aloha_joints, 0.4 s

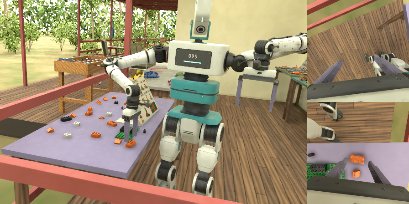R joints 67 50 -94 109 -112 75 -31, 396 -223 53, 0 -1 -100, 100 6 0, 84. L joints -3 113 12 125 114 -84 36, 328 362 325, 0 0 -100, 0 -100 0, 128. Torso joints 399. Base. Camera 1544 430 618, -88 -41 -26, -44 90 7
[-0.054, 1.979, 0.208, 2.173, 1.989, -1.458, 0.633, 1.00, 1.169, 0.879, -1.645, 1.905, -1.954, 1.305, -0.544, 0.66, 0.399, 0.000, 0.000, 0.000]

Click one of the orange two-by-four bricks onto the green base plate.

[-0.053, 1.978, 0.207, 2.174, 1.989, -1.459, 0.633, 1.00, 1.118, 0.855, -1.663, 1.855, -2.001, 1.254, -0.528, 0.66, 0.399, 0.000, 0.000, 0.000]
